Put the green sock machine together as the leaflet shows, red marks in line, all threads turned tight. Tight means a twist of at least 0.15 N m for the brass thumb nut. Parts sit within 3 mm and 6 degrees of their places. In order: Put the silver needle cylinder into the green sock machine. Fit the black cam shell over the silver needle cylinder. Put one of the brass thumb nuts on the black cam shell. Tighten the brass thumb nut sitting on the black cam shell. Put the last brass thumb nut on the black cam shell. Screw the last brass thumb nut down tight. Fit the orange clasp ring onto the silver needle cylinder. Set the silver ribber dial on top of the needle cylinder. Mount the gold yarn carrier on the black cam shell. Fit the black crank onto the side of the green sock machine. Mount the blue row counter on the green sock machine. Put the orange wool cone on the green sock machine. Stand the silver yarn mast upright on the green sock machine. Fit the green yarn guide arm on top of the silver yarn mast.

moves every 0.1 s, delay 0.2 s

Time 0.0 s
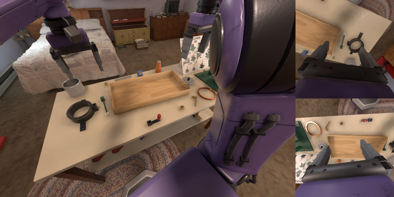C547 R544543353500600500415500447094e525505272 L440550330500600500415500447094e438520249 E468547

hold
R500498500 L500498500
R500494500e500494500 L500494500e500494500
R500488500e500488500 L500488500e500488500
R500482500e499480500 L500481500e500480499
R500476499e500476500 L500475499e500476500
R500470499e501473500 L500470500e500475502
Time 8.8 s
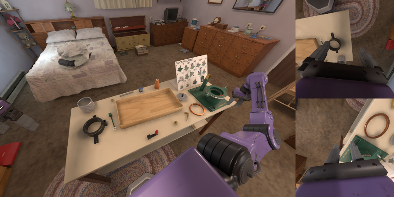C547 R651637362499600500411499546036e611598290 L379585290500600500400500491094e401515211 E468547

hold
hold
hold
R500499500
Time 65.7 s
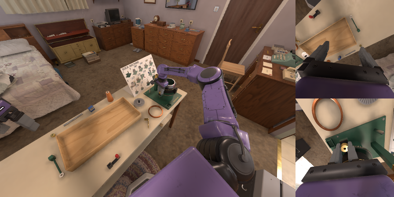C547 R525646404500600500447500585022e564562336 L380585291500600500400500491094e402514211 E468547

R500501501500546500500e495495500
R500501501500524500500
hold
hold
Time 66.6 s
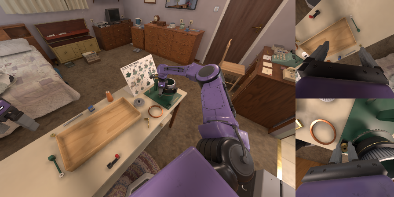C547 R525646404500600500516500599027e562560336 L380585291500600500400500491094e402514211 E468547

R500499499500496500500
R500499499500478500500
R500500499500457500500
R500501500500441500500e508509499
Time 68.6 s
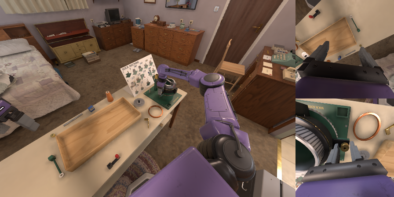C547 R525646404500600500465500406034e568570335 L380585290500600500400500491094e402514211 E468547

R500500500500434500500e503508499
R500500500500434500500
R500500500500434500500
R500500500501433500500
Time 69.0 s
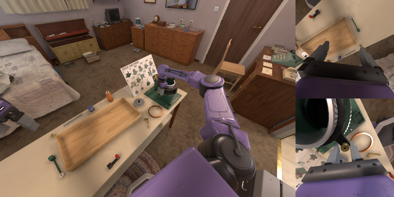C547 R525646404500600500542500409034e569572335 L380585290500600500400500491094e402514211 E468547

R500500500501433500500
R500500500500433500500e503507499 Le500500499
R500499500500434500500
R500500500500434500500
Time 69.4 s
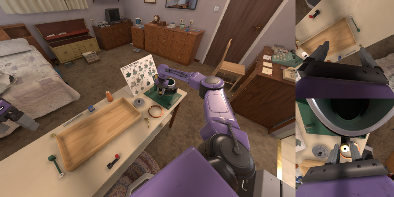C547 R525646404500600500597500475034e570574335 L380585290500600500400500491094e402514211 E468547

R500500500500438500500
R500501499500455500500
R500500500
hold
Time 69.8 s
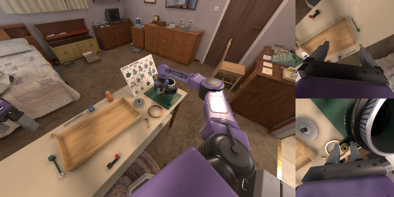C547 R525646404500600500591500541034e570575335 L380585290500600500400500491094e402514211 E468547

R500499500500499500466
hold
hold
hold
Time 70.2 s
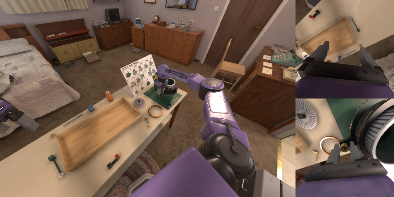C547 R525646404500600500581500559025e570576335 L380585290500600500400500491094e402514211 E468547

R500500500500504500500
R500500500500522500500e499501501
R500500500500543500500
R500500500500559500500
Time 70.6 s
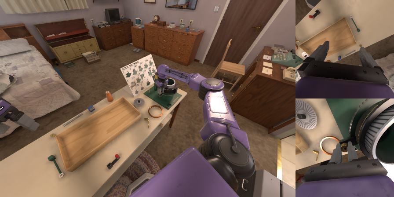C547 R525646404500600500582500557022e570576335 L380585290500600500400500491094e402514211 E468547

R500500500500565500500e499496500 Le500499500
R500500500500566500500
R500500500500566500500
R499500500500566500500
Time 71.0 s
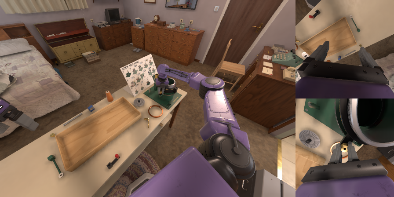C547 R525646404500600500600500494022e570574335 L380584290500600500400500491094e402514211 E468547

R499500500500566500500e499495500
R499500500500567500500
R499500500500567500500
R499500500500567500500e499496500
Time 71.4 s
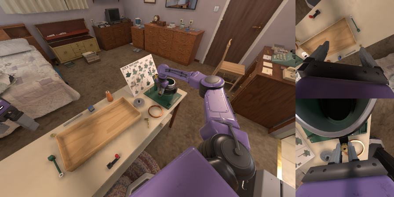C547 R525646404500600500567500426022e569572335 L380585291500600500400500491094e402514211 E468547

R499500500500566500500
R499500500500566500500
R499500500500566500500
R499500500500567500500e497494501
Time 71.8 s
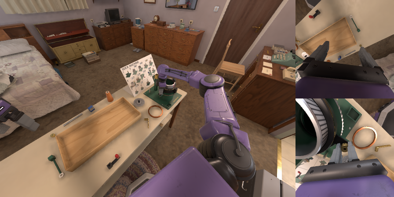C547 R525646404500600500494500400022e569571335 L380585290500600500400500491094e402514211 E468547

R499500500500567500500
R499500501500566500500
R499500501500566500500e496494501
R499500501500566500500
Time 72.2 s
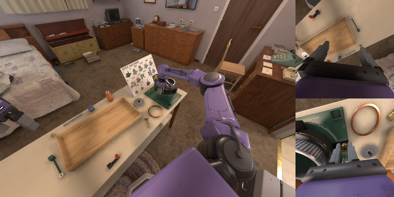C547 R525646404500600500425500434022e568569335 L380585290500600500400500491094e402514211 E468547

R499500501500567500500
R499500501500567500500e496492500
R499500501500566500500
R499500501500566500500
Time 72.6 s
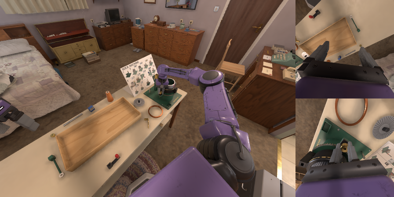C547 R525646404500600500400500506022e567566336 L380585291500600500400500491094e402514211 E468547

R500500501500566500500e495492500
R500500501500567500500
R500500501500567500500e495493500
R500500501500566500500
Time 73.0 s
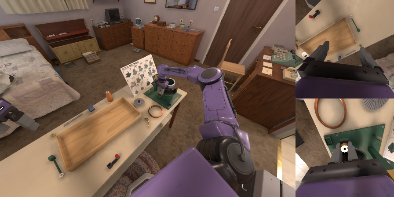C547 R525646404500600500433500574022e565563336 L380585290500600500400500491094e402514211 E468547

R500500501500563500500
R500500501500545500500
hold
hold
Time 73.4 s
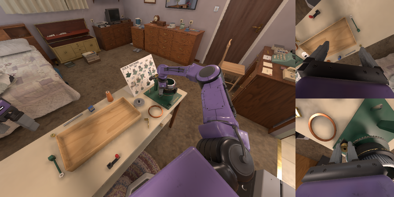C547 R525646404500600500503500600022e563560336 L380585291500600500400500491094e402514211 E468547

hold
hold
R500500500500500500512
hold
hold
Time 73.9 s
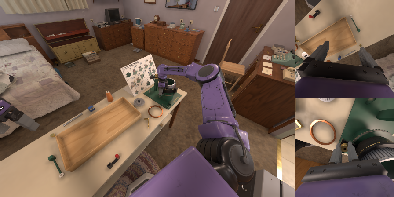C547 R525646404500600500516500599022e562559336 L380585290500600500400500491094e402514211 E468547

hold
R500500500500488500500e504505500
R500500500500467500500
R500500500500447500500
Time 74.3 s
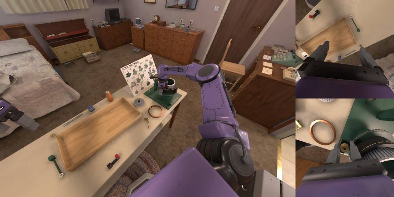C547 R525646404500600500516500599034e562559335 L380585290500600500400500491094e402514211 E468547

R500500500500437500500e507510500
R500500500500434500500
R500500499500434500500
R500500500500434500500
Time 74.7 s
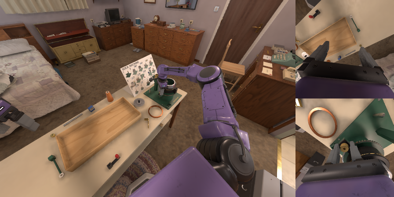C547 R525646404500600500468500595034e564562335 L380585290500600500400500491094e402514211 E468547

R500500500500434500500e506509499
R500500500500434500500
R501500500500433500500
R501500500500433500500
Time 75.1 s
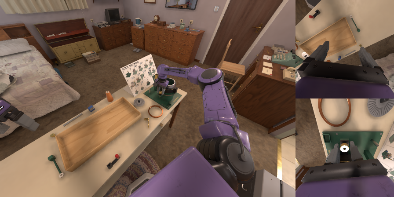C547 R524646404500600500410500544034e565564335 L380585290500600500400500491094e402514211 E468547

R500500500500433500500e503508500
R500499500500434500500
R500500500500434500500
R500500500500434500500e503509500
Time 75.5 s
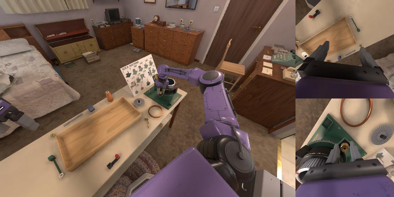C547 R525646404500600500406500467034e567567335 L380585290500600500400500491094e402514211 E468547

R500500499500434500500
R500500500500434500500
R500500500500434500500
R500500500500434500500e503508499
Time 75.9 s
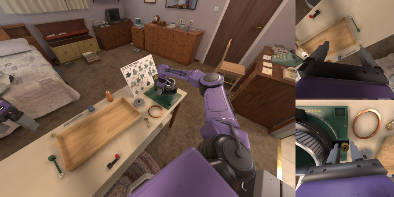C547 R525647404500600500456499410034e568570335 L380585290500600500400500491094e402514211 E468547

R500500500500434500500
R500500500501433500500
R500500500501433500500
R500499500500434500500
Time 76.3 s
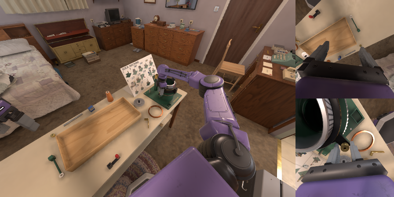C547 R525646404500600499532499405034e569572335 L380585290500600500400500491094e402514211 E468547

R500500499500434500500e502507499 Le500500501
R500500500500434500500
R500500500500434500500
R500500500500434500500
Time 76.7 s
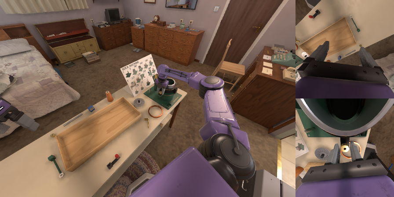C547 R525646404500600500594500465034e570574335 L380585290500600500400500491094e402514211 E468547

R500500500500433500500e502505498
R500500500500445500500
R500500500500466500500
hold
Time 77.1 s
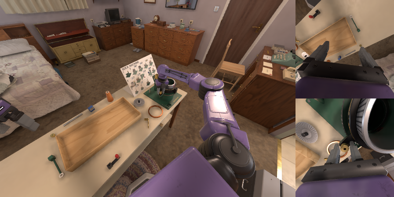C547 R525646404500600500595500532034e570575335 L380585290500600500400500491094e402514211 E468547

hold
R500500499500500500466
hold
hold
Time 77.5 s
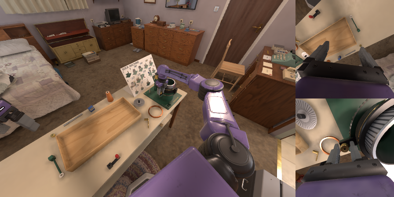C547 R525647404500600500581500559034e570577335 L380585290500600500400500491094e402514211 E468547

hold
R500500500500512500500
R500500500500532500500
R500500500500552500500e500498499
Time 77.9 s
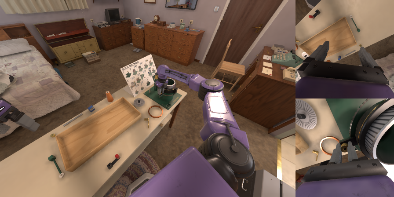C547 R525647404500600500581500558022e570576334 L380585290500600500400500491094e402514211 E468547

R500500500500563500500
R500500499500566500500
R500500499500566500500
R499500499500566500500e499495500
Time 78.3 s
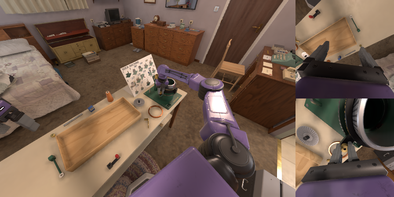C547 R525647404500600500600500504022e570576335 L380585290500600500400500491094e402514211 E468547

R499500499500566500500
R499500499500567500500
R499500500500566500500e499496500
R499500500500566500500
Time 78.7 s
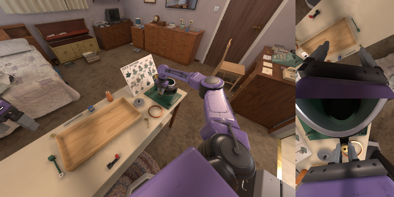C547 R525646404500600500574500432022e569573335 L380585290500600500400500491094e402514211 E468547

R499500500500566500500
R499500500500567500500
R499500500500567500500e499495500
R499500500500567500500
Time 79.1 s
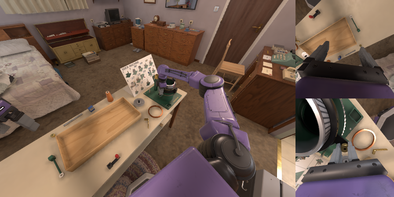C547 R525647404500600500504500400022e569572335 L380585291500600500400500491094e402514211 E468547

R499500500500566500500
R499500501500566500500
R499500501500566500500e495494502
R499500501500567500500
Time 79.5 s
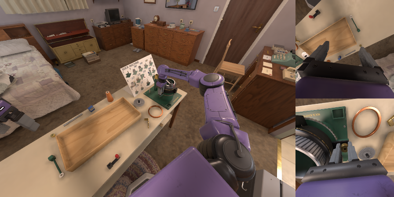C547 R525647404500600500432500426022e568570335 L380585291500600500400500491094e402514211 E468547

R499500501500567500500
R499500501500566500500e497493500
R499500501500566500500
R499500501500566500500
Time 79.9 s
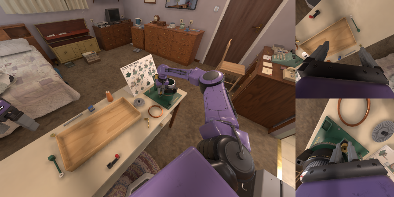C547 R525646404500600500400500496022e567567335 L380585291500600500400500491094e402514211 E468547

R500500501500567500500e494492501
R500500501500567500500
R500500501500567500500
R500500501500566500500e494492500
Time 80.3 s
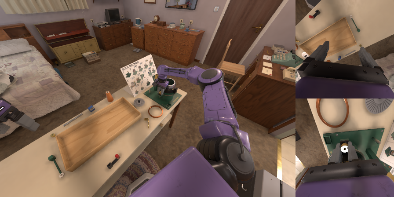C547 R525647404500600500427500568022e565564336 L380585290500600500400500491094e402514211 E468547

R500500501500566500500
R500500501500554500500
R500500501500534500500
hold
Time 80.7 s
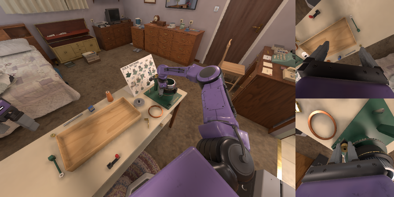C547 R525647404500600500496500600022e563561336 L380585290500600500400500491094e402514211 E468547

hold
hold
hold
R500500500500499500512
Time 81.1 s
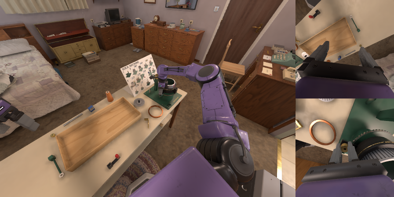C547 R525647404500600500516500599022e562560336 L380585290500600500400500491094e402514211 E468547

hold
hold
hold
R500500500500488500500
R500500500500468500500e506506499
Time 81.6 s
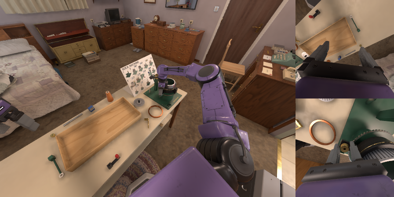C547 R525647404500600500516500599034e562560335 L380585290500600500400500491094e402514211 E468547

R500500500500448500500
R501500500500437500500
R500500500500434500500e507510500
R500500500500434500500
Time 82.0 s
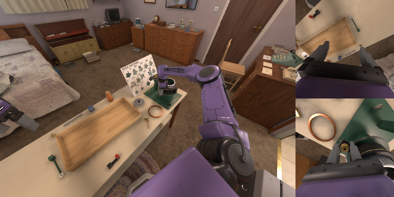C547 R525647404500600500486500599034e563561335 L380585290500600500400500491094e402514211 E468547

R500500499500434500500
R500500500500434500500e505510500
R500500500500434500500
R500500500500434500500
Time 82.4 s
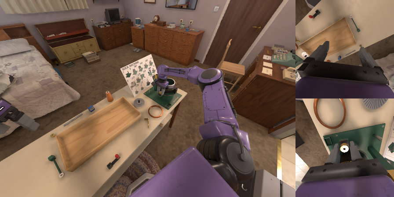C547 R525647404500600500421500561034e565564335 L380585290500600500400500491094e402514211 E468547

R500500500500434500500
R500500499500433500500e503509501
R500499500500433500500
R501500500500434500500
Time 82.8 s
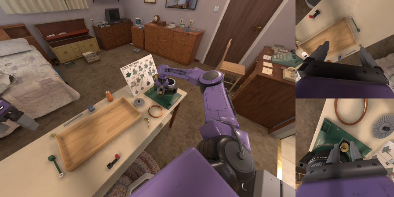C547 R525647404500600500401500487034e567567335 L380585290500600500400500491094e402514211 E468547

R501500500500434500500
R500500500500434500500e502508500
R500500500500434500500
R500500500500434500500
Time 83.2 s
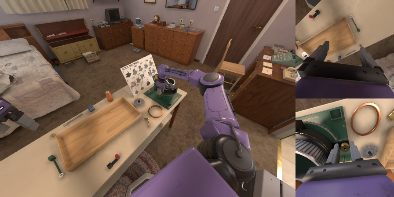C547 R525647404500600500439499421034e568569335 L380585290500600500400500491094e402514211 E468547

R500500500501434500500
R500500500501433500500e503506500
R500499500501445500500
R500500500500466500500
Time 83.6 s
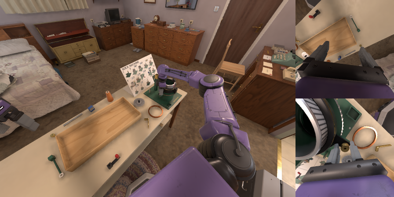C547 R525647404500600499513499401034e568571335 L380585290500600500400500491094e402514211 E468547

hold
hold
R500500499500500500466
hold
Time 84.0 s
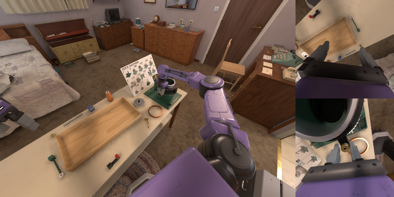C547 R525647404500600500559500419034e569573335 L380585290500600500400500491094e402514211 E468547

hold
hold
R500500500500511500500
R500500500500530500500
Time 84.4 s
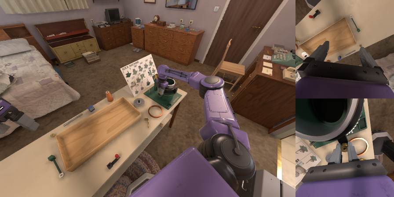C547 R525647403500600500559500419022e569573335 L380585290500600500400500491094e402514211 E468547

R500500500500548500500e499496500
R500500500500558500500
R500500500500561500500
R500500500500561500500e498496501
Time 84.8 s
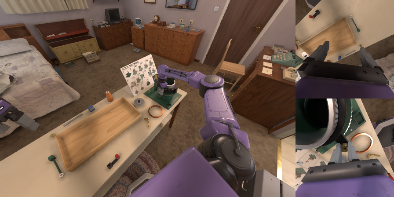C547 R525647404500600500526500403022e569572335 L380585290500600500400500491094e402514211 E468547

R500500500500562500500
R500500500500561500500
R500500500500562500500
R500500500500561500500e497494501
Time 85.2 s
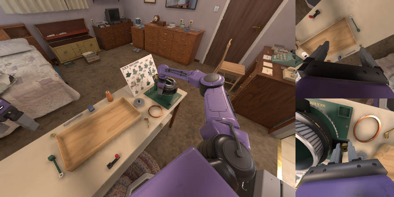C547 R525646404500600500455500411022e568570335 L380585290500600500400500491094e402514211 E468547

R500500500500562500500
R500500500500561500500e498497501
R500500500500562500500
R500500500500561500500
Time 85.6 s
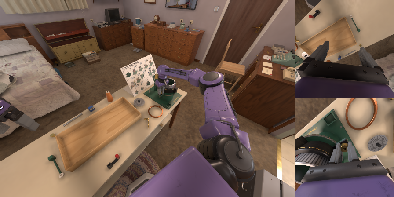C547 R525647404500600500404500471022e567567335 L380585290500600500400500491094e402514211 E468547

R499500500500551500500
R499500500500531500500
R499500500500514500500
hold
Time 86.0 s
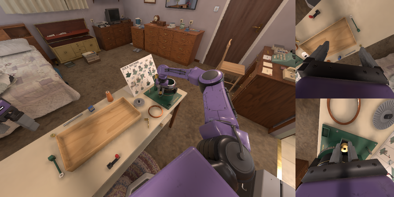C547 R525647404500600500404500527022e566566335 L380585290500600500400500491094e402514211 E468547

hold
hold
R500500500500502500512
hold
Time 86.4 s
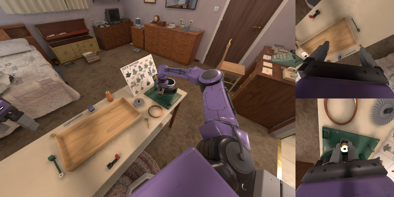C547 R525647404500600500405500533022e566565335 L380585290500600500400500491094e402514211 E468547

R500500500
hold
hold
hold
R500493500
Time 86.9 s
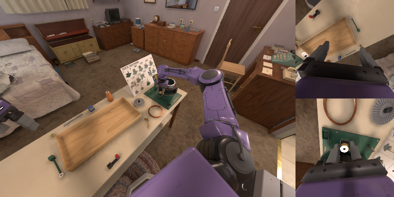C547 R525647404500600500406500534034e566565335 L380585290500600500400500491094e402514211 E468547

R500484500
R503468500e509490496
R509456501e513488494
R522447503
R536446504
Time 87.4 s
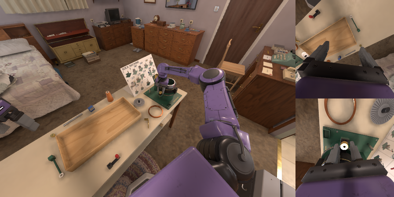C547 R525643404500600500406500534034e567563335 L380585290500600500400500491094e402514211 E468547

R552455506
R562467508499500500510
R566481508499501500500
R561489508
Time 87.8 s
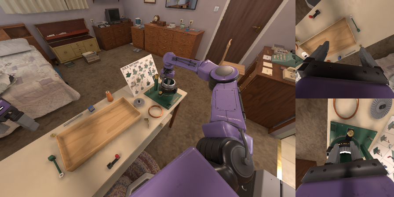C547 R535625405500600501406500534034e575558331 L380585290500600500400500491094e402514211 E468547

R547495506
R531497504
R516498502e505505498
hold
